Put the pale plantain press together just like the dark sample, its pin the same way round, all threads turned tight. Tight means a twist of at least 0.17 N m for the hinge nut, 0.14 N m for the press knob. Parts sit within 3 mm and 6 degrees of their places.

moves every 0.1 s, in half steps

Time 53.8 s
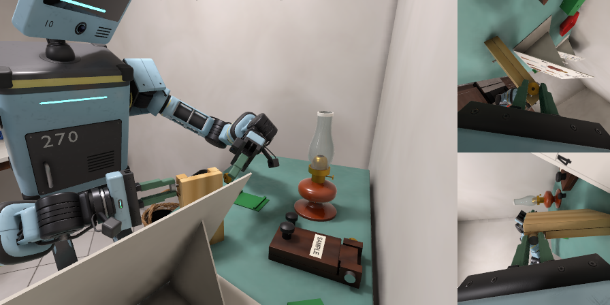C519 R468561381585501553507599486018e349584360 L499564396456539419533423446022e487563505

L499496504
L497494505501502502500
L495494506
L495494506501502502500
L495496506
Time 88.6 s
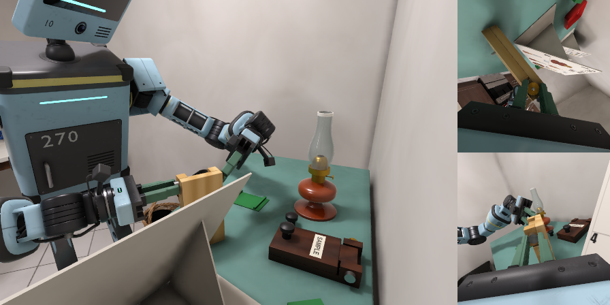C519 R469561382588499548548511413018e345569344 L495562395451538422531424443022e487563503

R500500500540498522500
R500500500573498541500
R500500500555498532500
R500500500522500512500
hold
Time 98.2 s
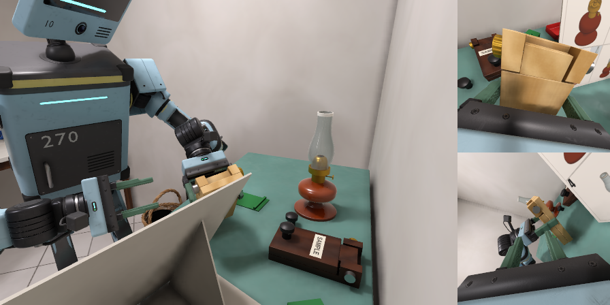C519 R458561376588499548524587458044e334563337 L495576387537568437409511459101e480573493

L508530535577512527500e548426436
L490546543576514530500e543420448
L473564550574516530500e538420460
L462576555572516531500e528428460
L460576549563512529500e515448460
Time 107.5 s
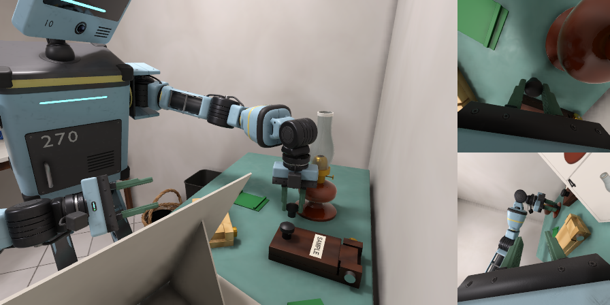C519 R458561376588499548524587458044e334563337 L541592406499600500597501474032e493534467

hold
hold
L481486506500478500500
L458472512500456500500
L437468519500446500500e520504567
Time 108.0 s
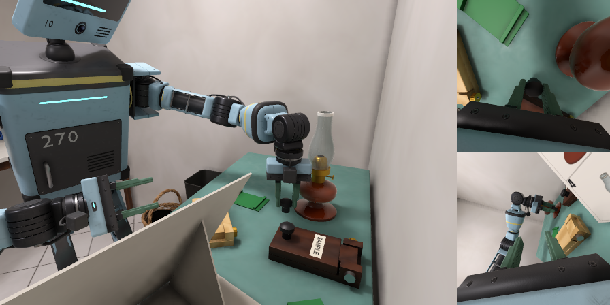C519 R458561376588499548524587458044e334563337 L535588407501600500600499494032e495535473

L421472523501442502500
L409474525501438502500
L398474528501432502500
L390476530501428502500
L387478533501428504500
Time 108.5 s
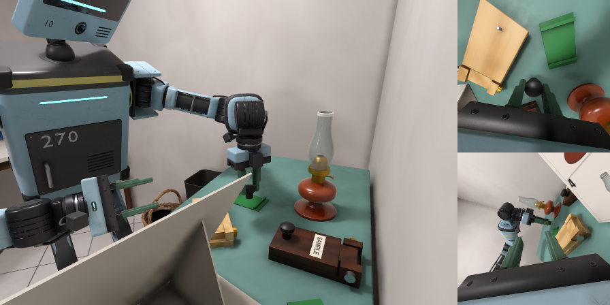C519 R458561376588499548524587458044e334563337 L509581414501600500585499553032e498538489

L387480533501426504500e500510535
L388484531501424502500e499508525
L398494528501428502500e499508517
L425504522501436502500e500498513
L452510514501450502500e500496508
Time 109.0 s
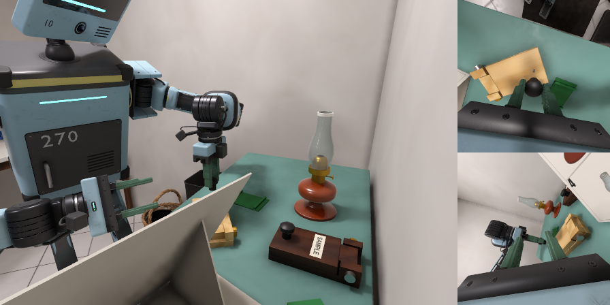C519 R458561376588499548524587458044e334563337 L485579421501600499536500593032e498540496

L479506506501474502500
hold
L500500500
hold
L500502500
L500506500
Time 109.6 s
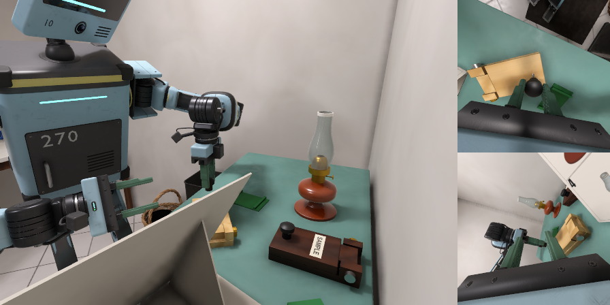C519 R458561376588499548524587458044e334563338 L483580421500600500530500595032e498539496

L499510498
L499512498
L499512498
L500510500
L500510500
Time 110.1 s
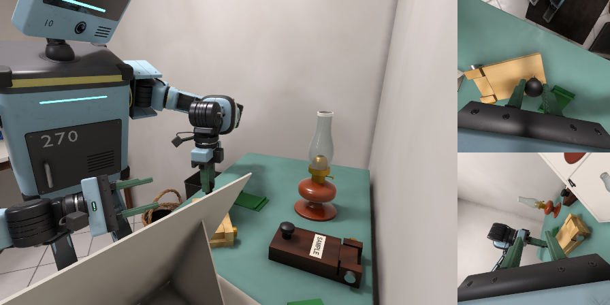C519 R458561376588499548524587458044e334563338 L483583421500600500530500595032e497541496

L500510500
L499510498
L499510498
L500508500
L500508500
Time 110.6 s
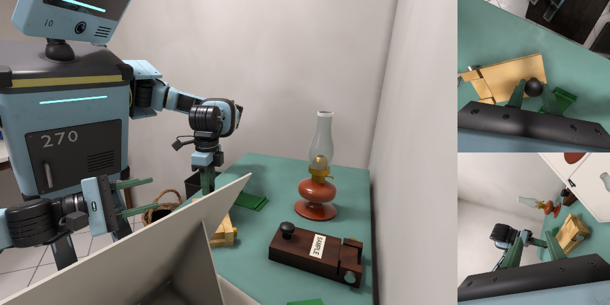C519 R458561376588499548524587458044e334563338 L483585421500600500530500595032e497542497

L500508500
L500506500
L500506500
L502506499
L500500500
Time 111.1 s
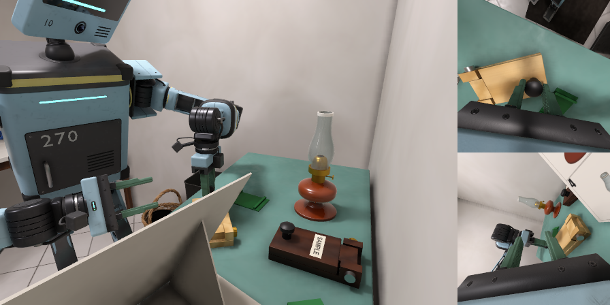C519 R458561376588499548524587458044e334563338 L483586421500600500530500595032e497542497

hold
hold
hold
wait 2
L506486500500498500500
L508474500
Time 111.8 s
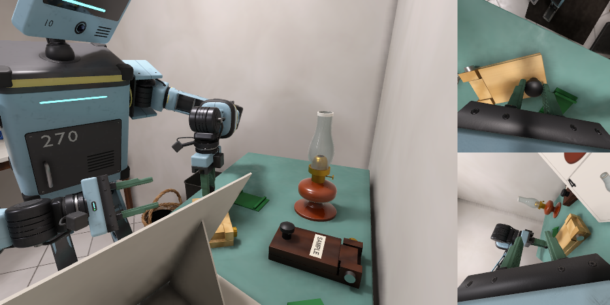C519 R458561376588499548524587458044e334563338 L484585421500600500530500595032e497542497

L508468498
L508470498502500501500
L506480498
L501494498500500500500
hold
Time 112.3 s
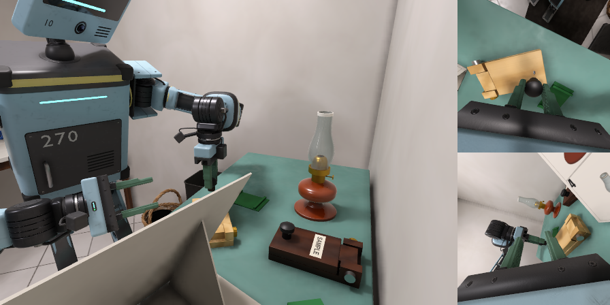C519 R458561376588499548524587458044e334563338 L485579421500600501529500596032e498540495

hold
hold
L498504501
L496508501
L494510502
L494510502
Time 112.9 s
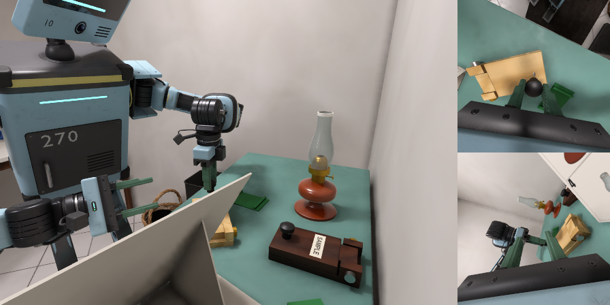C519 R458561376588499548524587458044e334563338 L484581421500600500529500596032e498540496

L496510501
L496510501
L494510502500502500500
L494510502
L496510501
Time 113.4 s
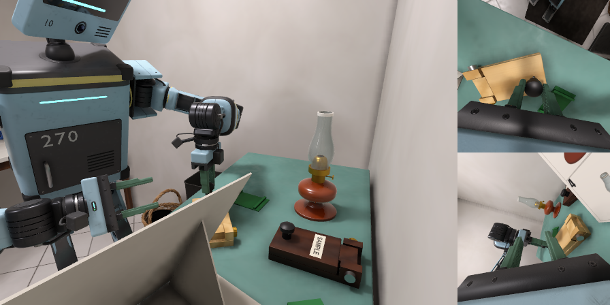C519 R458561376588499548524587458044e334563338 L483583421500600500530500595032e497542496

L498510501
L500508500
L500506500
L500506500
L500508500
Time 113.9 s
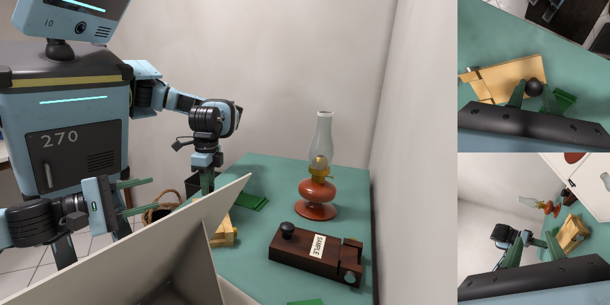C519 R458561376588499548524587458044e334563338 L483586421500600500530500595032e497543496

L502508499
L502506499
L500506500
L500506500
L500508500
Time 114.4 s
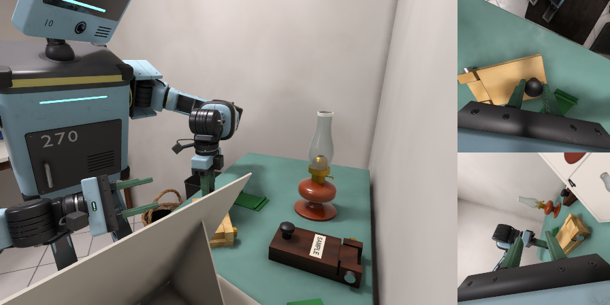C519 R458561376588499548524587458044e334563338 L483588421500600500530500595032e497543497

L500508500
L500506500
L500500500
hold
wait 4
L500500500498548501500
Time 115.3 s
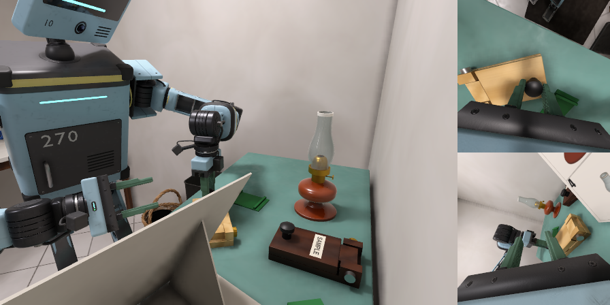C519 R458561376588499548524587458044e334563338 L483588421500600500530499595032e497544497

L501500502498598501500
L501500502498618501500
L502500499498618501500e506484505
L502500499498618501500
L502500499498618501500
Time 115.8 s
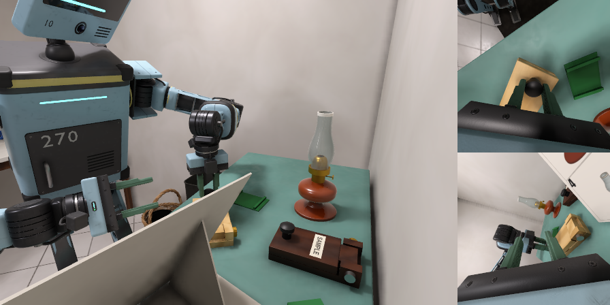C519 R458561376588499548524587458044e334563337 L483588421501600500597500524032e498541497

L502500499498618501500
L502500499498618501500e503486503
L500500500498620501500
L500500500500620500500
L500500500500618500500
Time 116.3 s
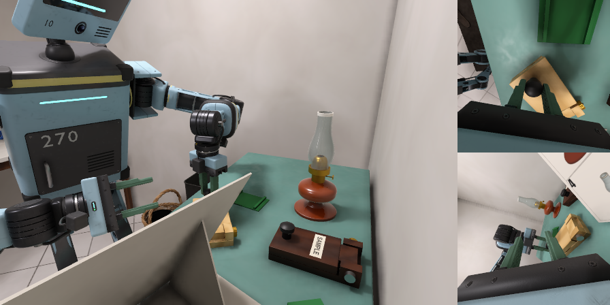C519 R458561376588499548524587458044e334563337 L483588421500600499565499424032e498538498

L500500500500618500500e502486501
L500500500500618500500
L500500500498618501500
L499500498498618501500
L499500498498618501500e503488497
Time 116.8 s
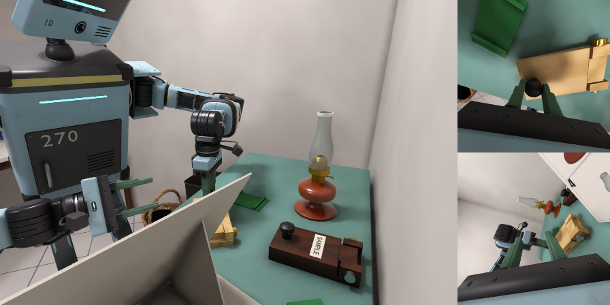C519 R458561376588499548524587458044e334563338 L483588421499600499461499408032e499536498

L499500498498618501500
L499500498498620501500
L499500498498620501500
L499500498498610501500e501492502
L499500498498568501500
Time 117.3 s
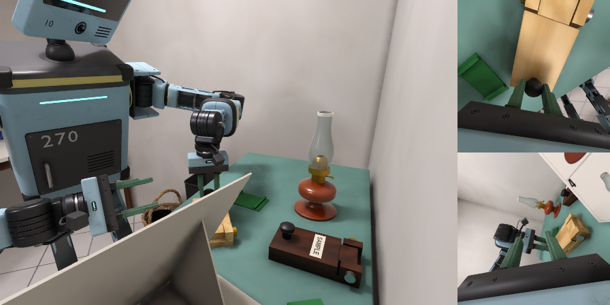C519 R458561376588499548524587458044e334563337 L483588421500600500400500491032e499533497

L499500498498526501500
hold
hold
L500500500498500501511
L501500502498492501500
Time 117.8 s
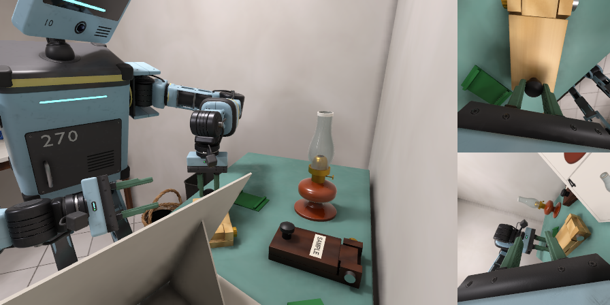C519 R458561376588499548524587458044e334563338 L483588421500600500400500503033e499533497

L501500502500454500500
L501502502500414500500
L500502500500396500500e500504500
L500500500500392500500
L500498500500392500500
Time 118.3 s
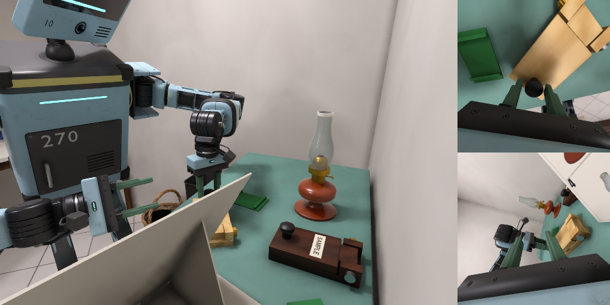C519 R458561376588499548524587458044e334563337 L483589421500600499424500435043e499534498

L500500500501392502500
L500500500501390502500
L500500500502390499500
L500500500502392499500e499502498
L499500498500392500500
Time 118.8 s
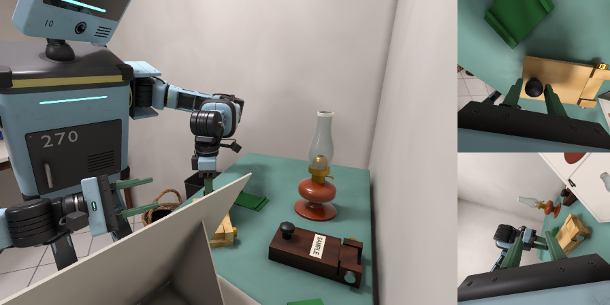C519 R458561376588499548524587458044e334563337 L483589421500600500516500401043e499537498

L500500500500392500500
L498502501501392502500
L500500500501392502500
L500500500502392499500
L500500500502390499500e499506498
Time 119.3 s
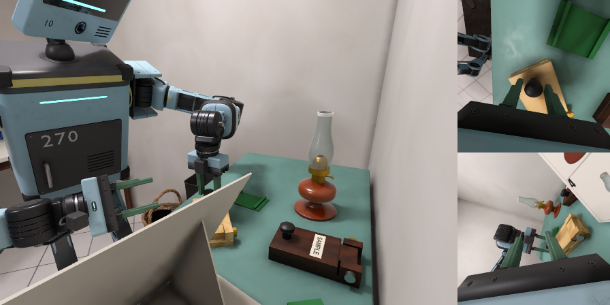C519 R458561376588499548524587458044e334563338 L483589421500600500592500461043e498540498

L499500498500390500500
L500500500500392500500
L500500500500392500500
L500500500500392500500
L500500500500394500500e498506501
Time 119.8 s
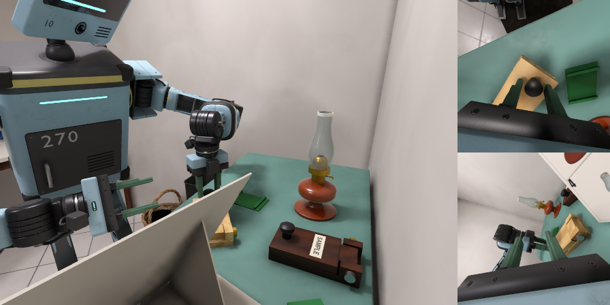C519 R458561376588499548524587458044e334563337 L483588421500600500582500558043e497542497

L500500500500408500500
L500500500500428500460
L500500500501460502460
L500500500500486500462
hold
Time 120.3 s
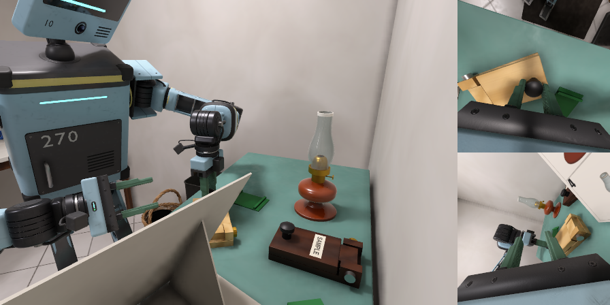C519 R458561376588499548524587458044e334563337 L483589421500600500540500592032e497544497

L500500500500508500500
L500500500500546500500
L500500500498586501500
L500500500500606500500
L500500500500610500500e504484501
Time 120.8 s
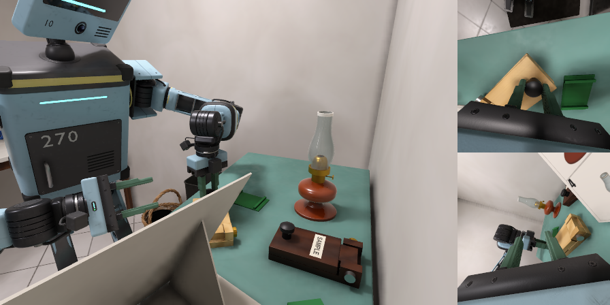C519 R458561376588499548524587458044e334563337 L483589421500600500581500558032e497543497

L500500500498608501500
L500500500500608500500
L500500500500610500500
L500500500500608500500
L500500500500608500500e504486501
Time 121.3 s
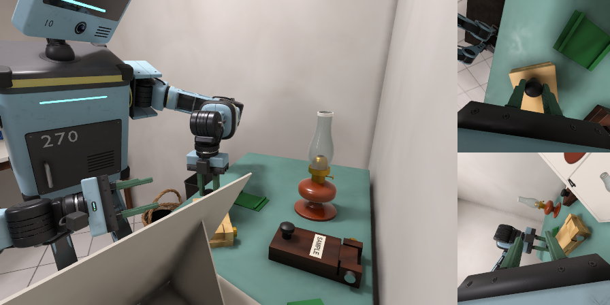C519 R458561376588499548524587458044e334563337 L483589421500600500592500462032e498540497

L500500500500610500500
L500500500500610500500
L500500500500608500500
L500500500498608501500e501490502
L500500500498602501500
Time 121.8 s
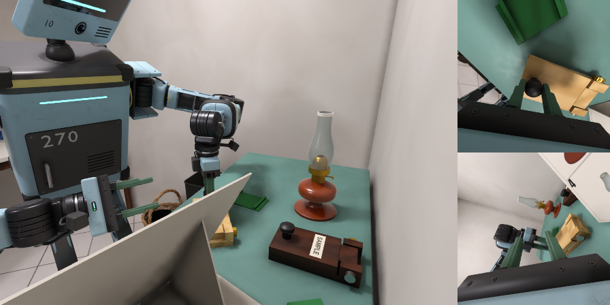C519 R458561376588499548524587458044e334563337 L483589421500600500516500401032e498537498

L498500501500564500500
hold
hold
L500500500
L500500500498506501500
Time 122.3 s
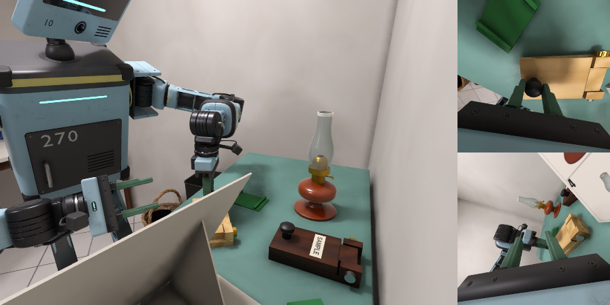C519 R458561376588499548524587458044e334563338 L483589421500600500488500401032e499536497

L498500501498542501500
L498500499500578500500e502490499
L498500499498594501500
L498500501498598501500
L498500501498598501500
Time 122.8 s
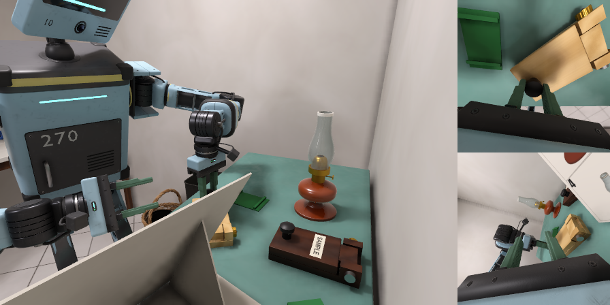C519 R458561376588499548524587458044e334563338 L483589421500600500429500429032e499535497

L498500501498598501500
L500500500498598501500e502488501
L500500500498592501500
L500500500498558501500
hold
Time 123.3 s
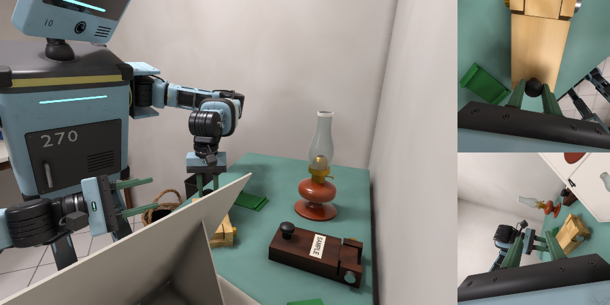C519 R458561376588499548524587458044e334563338 L483589421500600500400500501032e499533497

hold
hold
L500500500500500500511
hold
hold
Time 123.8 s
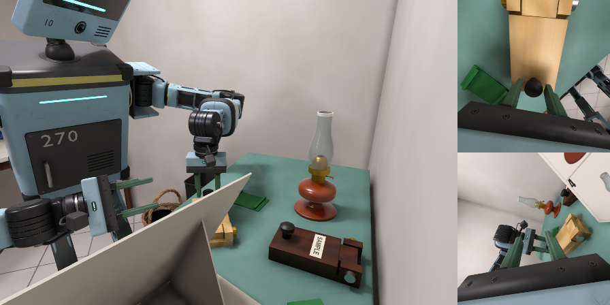C519 R458561376588499548524587458044e334563338 L483589421501600500400501502043e499533497

hold
L500500500501476502500
L500500500501432502500
L500500500500402500500
L500502500500394500500
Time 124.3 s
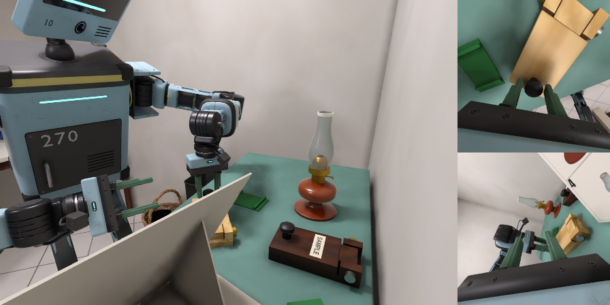C519 R458561376588499548524587458044e334563338 L483589421500600500412500452043e499534497

L500500500500392500500e500502500
L500500500500392500500
L500500500500392500500
L500500500500390500500
L500500500502390501500
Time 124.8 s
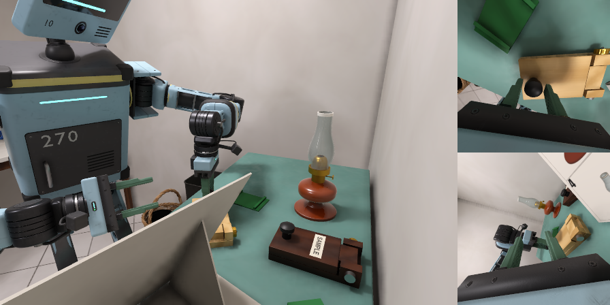C519 R458561376588499548524587458044e334563337 L483589421500600499496499400043e499536498

L500500500502392501500
L500500500500392500500e498506501
L500500500500392500500
L500500500500392500500
L500502500500392500500
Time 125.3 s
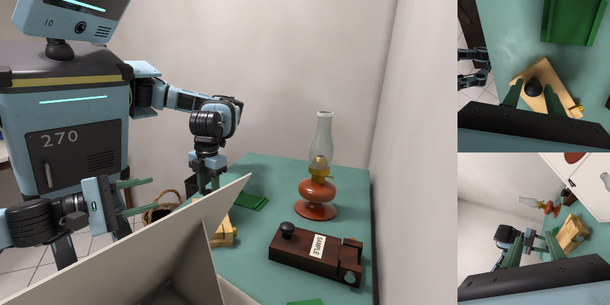C519 R458561376588499548524587458044e334563338 L483589421500600499582500443043e498539498

L500500500500390500500e499506498
L499498498501390502500
L500500500501392502500
L500500500500392500500
L500500500502392499500
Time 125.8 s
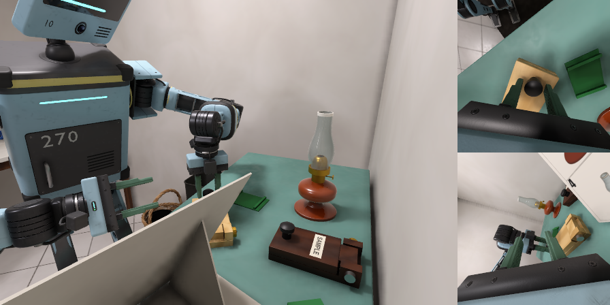C519 R458561376588499548524587458044e334563337 L483589421500600499592500540043e497541497

L500500500501392502500e498508499
L500502500500400500500
L500500500500416500500
L500500500500444500460
L500500500500476500460
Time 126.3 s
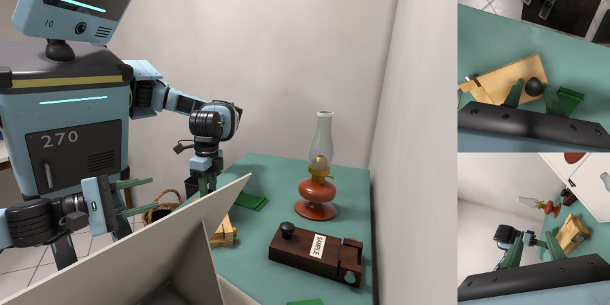C519 R458561376588499548524587458044e334563337 L483589421500600500541500591034e497544497

L500500500500494500460
hold
L500500500500526500500
L500500500500572500500
L500500500500604500500e504484501
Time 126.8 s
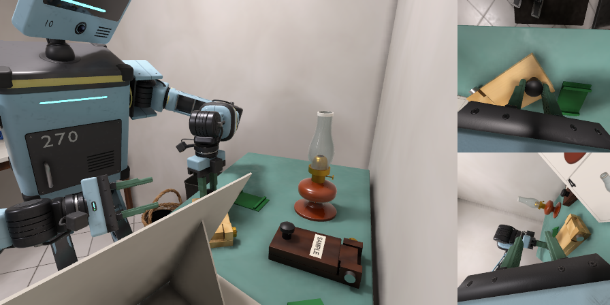C519 R458561376588499548524587458044e334563337 L483589421500600500569500572032e497544497

L500500500500614500500
L500500500500616500500
L500500500500616500500
L500500500500616500500e504482501
L500500500500616500500
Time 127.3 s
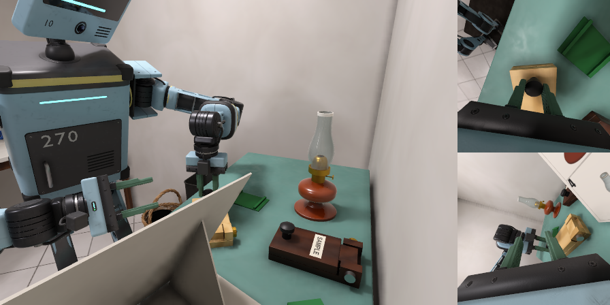C519 R458561376588499548524587458044e334563337 L483589421500600500596500473032e498540497

L500500500498616501500
L500500500498614501500
L500500500499614498500
L500500500499616498500
L500500500498616501500e502486501
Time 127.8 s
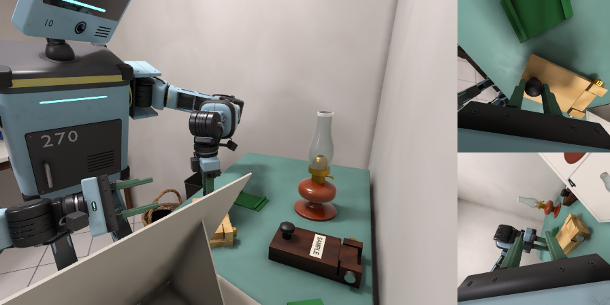C519 R458561376588499548524587458044e334563338 L483589421500600500522500402032e498538497

L500500500498616501500
L500500500498616501500
L499500498498616501500
L499500498498614501500e502488501
L499500498498616501500
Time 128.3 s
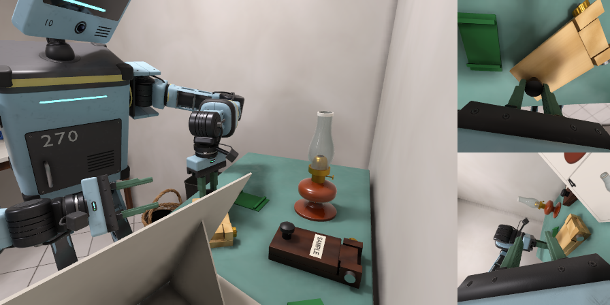C519 R458561376588499548524587458044e334563338 L483589421500600500424500435032e499535497

L500500500498616501500
L500500500498616501500
L499500498498590501500
L499500498499544502500
hold
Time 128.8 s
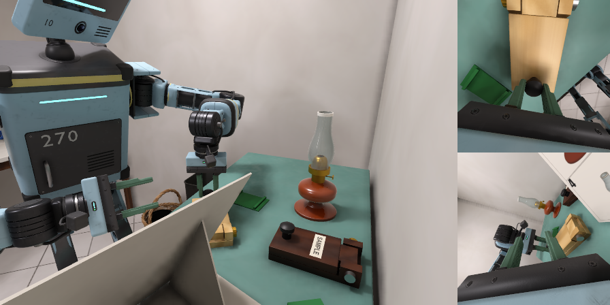C519 R458561376588499548524587458044e334563338 L483589421500600500400500503032e499533497

hold
L500500500498500501511
hold
hold
hold
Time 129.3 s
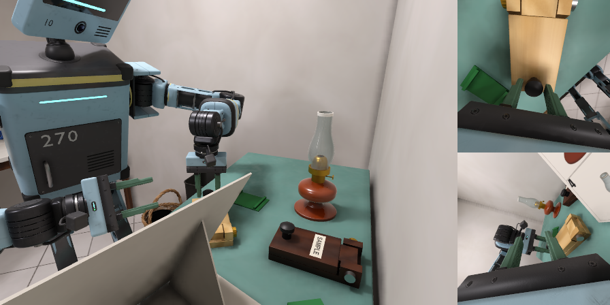C519 R458561376588499548524587458044e334563338 L483589421500600499400500503043e499533498

L500502500501492502500
L500502500501454502500e501496498
L500500500502414499500
L500498500502394499500
L499498498500392500500
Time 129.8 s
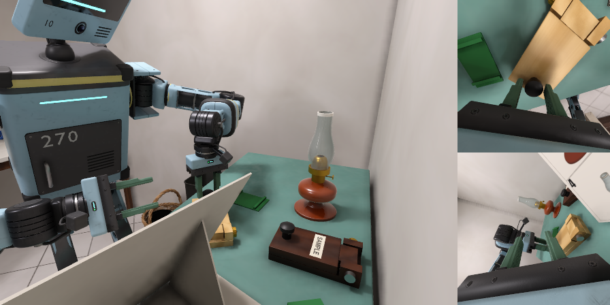C519 R458561376588499548524587458044e334563337 L483589421500600500418500443043e499534497

L500502500500392500500
L500500500500392500500
L500500500500390500500
L500500500500390500500e498502501
L500500500500392500500
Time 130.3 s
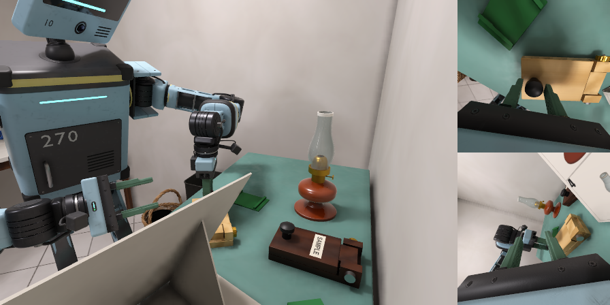C519 R458561376588499548524587458044e334563338 L483589421500600499506499400043e499536498

L500500500501392502500
L500502500502392501500
L500500500502392499500
L500500500500392500500
L500500500500392500500e500506500
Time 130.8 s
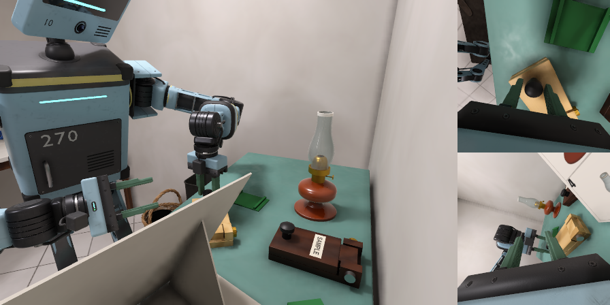C519 R458561376588499548524587458044e334563338 L483589421500600499588500452043e498539498

L500498500500392500500
L499500498500390500500
L499500498500390500500
L500502500501392502500
L501500502501392502500e498506501
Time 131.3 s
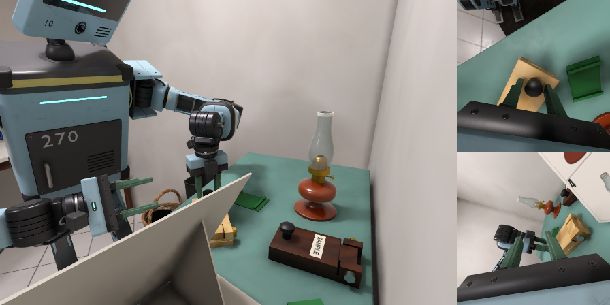C519 R458561376588499548524587458044e334563337 L483589421500600500587500549043e497542497

L501500502500394500500
L500498500500408500500
L500500500500430500460
L500500500500460500460
L500500500500486500464
